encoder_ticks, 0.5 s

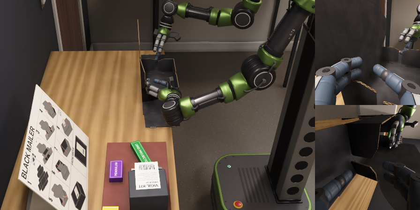R joints 17 9 86 26 -87 -95, 568 -185 970, 28 87 -41, -5 44 90, 55, tips 0 -37 145, 12 35 147, -12 36 147. L joints 8 16 55 78 -101 -26, 595 63 986, 56 -83 -4, -83 -55 -15, 20, tips 0 19 145, 12 -18 147, -12 -18 146. Torso joints 758. Base. Camera 640 1461 1974, -4 -78 -62, -100 4 1
2240,2148,3024,2347,1062,965,55,0,-37,145,12,35,147,-12,36,147,2144,2232,2676,2939,896,1755,20,0,19,145,12,-18,147,-12,-18,146,758,0,0,2048

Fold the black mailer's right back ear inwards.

2464,2023,3078,2398,966,872,56,0,-36,145,12,35,147,-12,37,147,2144,2240,2641,2939,897,1733,22,0,21,146,12,-18,146,-12,-19,147,757,0,0,2048
